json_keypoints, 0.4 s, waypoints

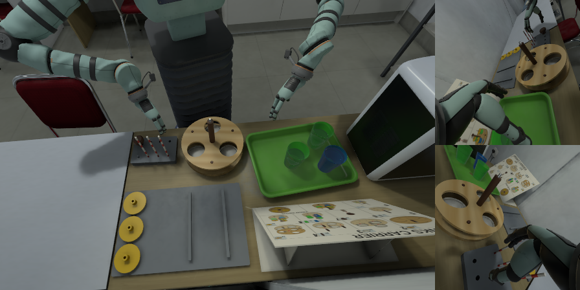R 299 -221 141, 0 0 -100, 97 26 0, 55, tips 13 5 104, 20 73 106, 5 73 105. L 433 197 204, 0 0 -100, -49 87 0, 81, tips 13 10 103, 18 -89 104, 3 -89 105. Base. Camera 829 -149 756, -51 14 -85, 34 94 -4
{"right": {"points": [299.2, -220.9, 261.3, 263.2, -231.0, 141.2, 335.8, -211.4, 141.4], "thumb": [12.9, 5.3, 104.4], "index": [19.6, 72.9, 105.6], "middle": [5.1, 73.2, 105.4]}, "left": {"points": [432.9, 196.5, 323.5, 407.7, 240.5, 203.7, 457.4, 153.0, 203.4], "thumb": [12.7, 10.3, 103.3], "index": [17.8, -89.0, 104.3], "middle": [3.4, -89.5, 105.3]}, "base": [0.0, 0.0, 0.000]}

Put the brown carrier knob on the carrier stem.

{"right": {"points": [271.5, -315.4, 213.3, 235.6, -328.4, 93.5, 306.4, -302.4, 93.2], "thumb": [13.1, 5.3, 104.3], "index": [19.6, 73.1, 105.6], "middle": [5.1, 73.4, 105.4]}, "left": {"points": [432.9, 196.2, 323.5, 407.7, 240.3, 203.8, 457.4, 152.9, 203.3], "thumb": [12.7, 10.2, 103.3]}, "base": [-0.1, 0.0, 0.000]}
